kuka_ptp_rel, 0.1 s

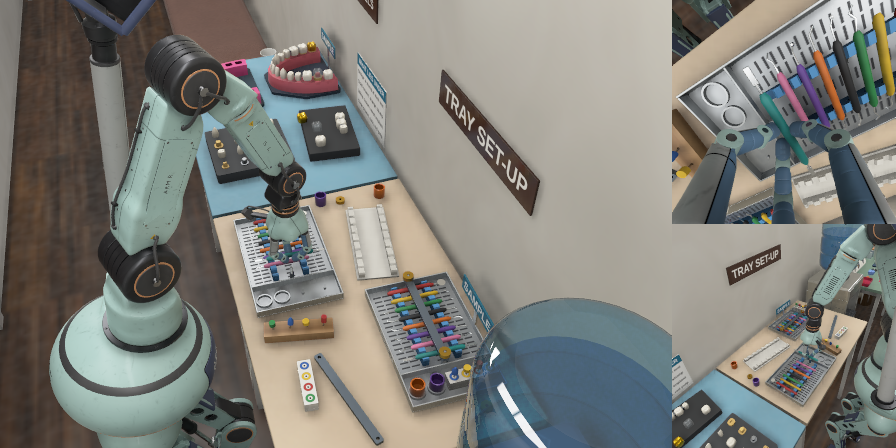R joints -29 11 138 -1 22 -8, 259 173 72, 0 7 -100, 80 60 4, 12, tips 0 -13 146, 14 8 147, -11 5 146. Torso joints 272. Base. Camera 212 -934 1168, 10 73 -67, 99 -16 -2

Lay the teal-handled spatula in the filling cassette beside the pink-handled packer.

PTP_REL {A1 0.11, A2 0.38, A3 0.23, A4 0.36, A5 -0.54, A6 -0.61}
GRIP(0.6)
